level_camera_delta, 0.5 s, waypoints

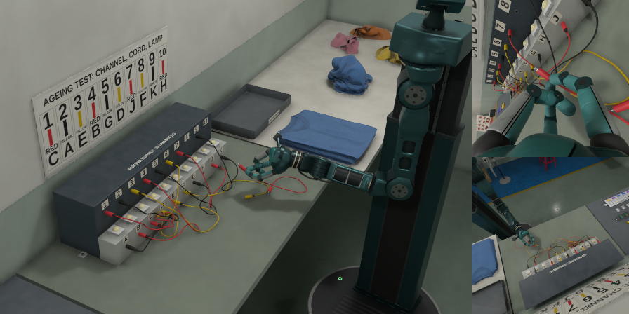R 72 1126 1702, -88 45 14, 44 89 -7, 13, tips 0 29 104, 6 4 149, -7 4 149. Base. Camera 2009, 1 53 84, 100 -3 0

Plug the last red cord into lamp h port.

R430502498482531458497t500500500i488494492m512494492
